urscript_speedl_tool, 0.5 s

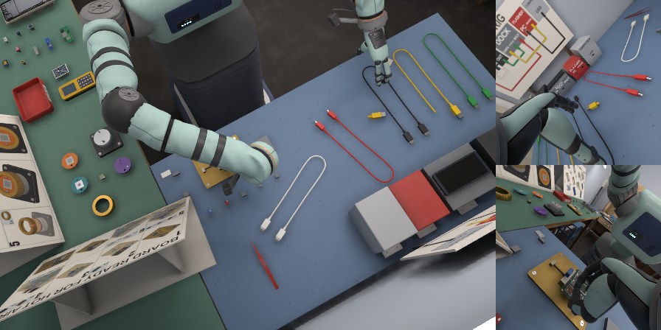R -142 957 287, -12 98 -13, -56 4 83, 0, tips 15 33 90, 17 44 90, 5 37 56. L 222 896 516, 0 100 0, -47 -1 88, 81, tips 13 10 103, 18 -89 104, 3 -90 105. Base. Camera 1000, -9 95 28, 100 10 0

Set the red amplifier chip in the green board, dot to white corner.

speedl(in_tool([0.032, -0.030, 0.008, 0.24, -0.06, -1.40]), a=5) # right
rq_move(234) # right
set_thumb([0.000, -0.005, 0.001]) # right
set_index([-0.002, 0.008, 0.001]) # right
set_middle([0.000, 0.000, 0.006]) # right
speedl(in_tool([0.000, 0.000, 0.000, 0.00, 0.00, 0.00]), a=5) # left
rq_move(0) # left
set_thumb([0.000, 0.000, 0.000]) # left
set_index([0.000, 0.000, 0.000]) # left
set_middle([0.000, 0.000, 0.000]) # left
set_base([0.000, 0.000, 0.000])
